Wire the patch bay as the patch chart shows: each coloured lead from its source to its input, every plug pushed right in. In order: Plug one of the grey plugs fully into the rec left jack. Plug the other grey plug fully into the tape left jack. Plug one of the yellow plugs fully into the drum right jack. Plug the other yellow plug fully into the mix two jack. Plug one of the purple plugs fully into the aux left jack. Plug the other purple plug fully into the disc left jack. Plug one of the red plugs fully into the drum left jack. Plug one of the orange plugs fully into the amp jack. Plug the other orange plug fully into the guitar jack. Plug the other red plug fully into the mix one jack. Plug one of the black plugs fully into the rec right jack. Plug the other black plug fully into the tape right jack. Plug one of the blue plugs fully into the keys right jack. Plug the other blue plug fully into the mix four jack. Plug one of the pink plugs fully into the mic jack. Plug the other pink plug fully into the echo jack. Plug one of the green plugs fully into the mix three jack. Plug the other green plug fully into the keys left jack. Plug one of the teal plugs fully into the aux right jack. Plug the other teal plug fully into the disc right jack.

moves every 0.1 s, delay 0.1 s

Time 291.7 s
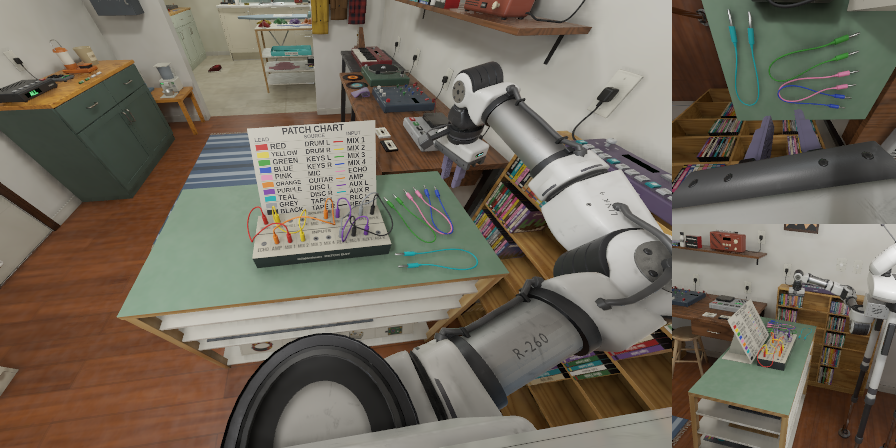C548 R575593369518598507466500594031e580557280

B516456500
B515457500
B515459500
B514461500
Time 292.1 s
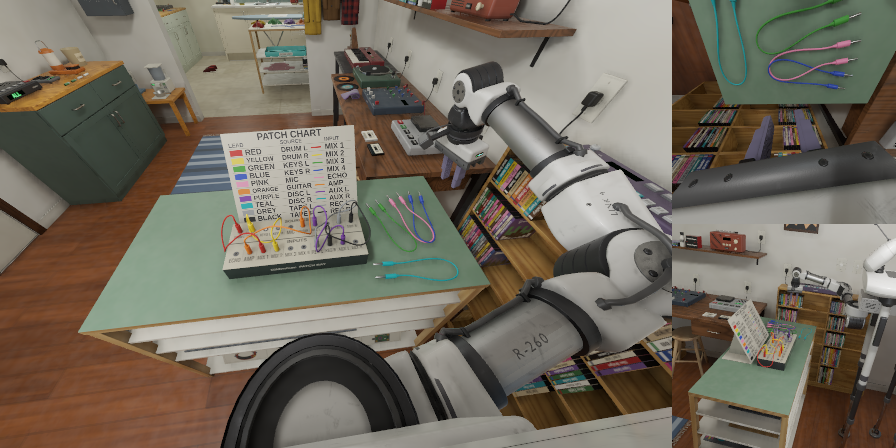C548 R575593369518598507466500594031e577557279

B513463499
B512465499
B511468500
B510470500
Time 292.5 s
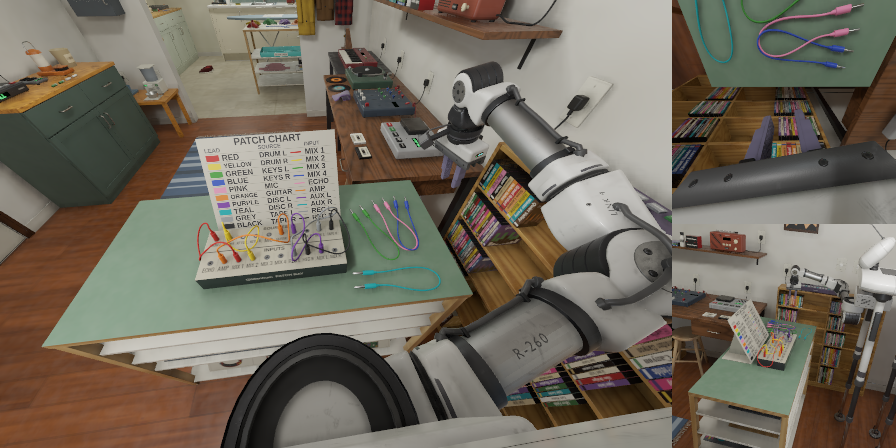C548 R575593369518598507466500594031e577557279

B509473500
B509476500
B508480500
B506483500
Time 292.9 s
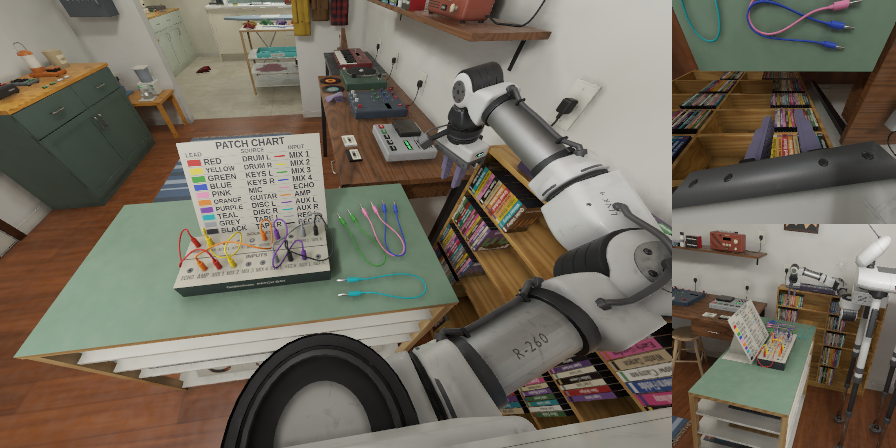C548 R575593369518598507466500594031e578557280

B504487500
B503490500
B502494500
hold
